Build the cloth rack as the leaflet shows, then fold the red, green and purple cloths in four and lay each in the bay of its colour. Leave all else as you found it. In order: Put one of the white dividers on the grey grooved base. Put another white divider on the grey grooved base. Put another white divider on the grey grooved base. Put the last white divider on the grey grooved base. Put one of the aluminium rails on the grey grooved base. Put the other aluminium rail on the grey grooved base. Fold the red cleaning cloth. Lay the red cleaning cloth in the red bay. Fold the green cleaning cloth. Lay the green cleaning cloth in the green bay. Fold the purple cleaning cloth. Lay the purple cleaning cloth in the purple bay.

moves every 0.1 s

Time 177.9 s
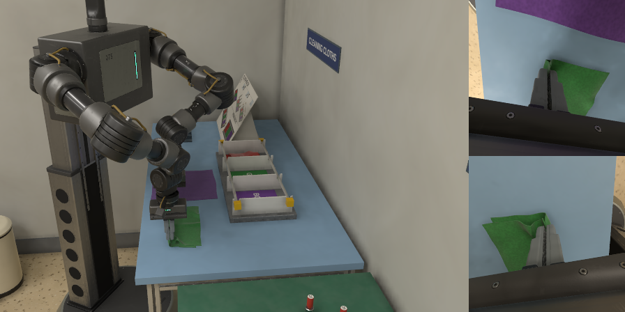C524 R451711553500600500401500488002e431605508 L445711604500600500599500512002e489613637

R490511498 L489512499
R496504499
hold
hold
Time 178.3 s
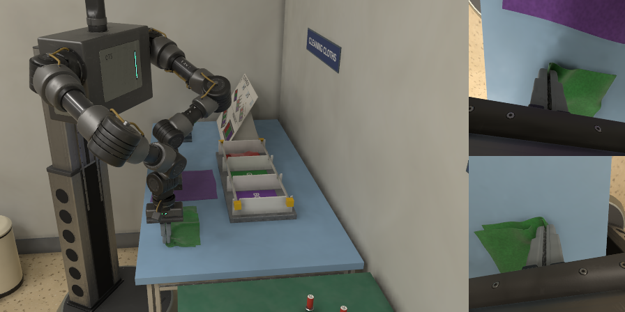C524 R449713553500600500401500488002e429608507 L443713604500600500599500512002e487616636

hold
hold
hold
R500500500500500500514 L500500500500500500514
hold
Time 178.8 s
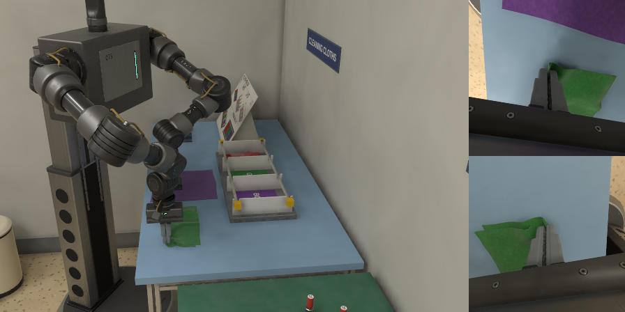C524 R449713553500600500401500488002e429608507 L443713604500600500599500512007e487616636

hold
hold
hold
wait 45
R498500500 L498500500
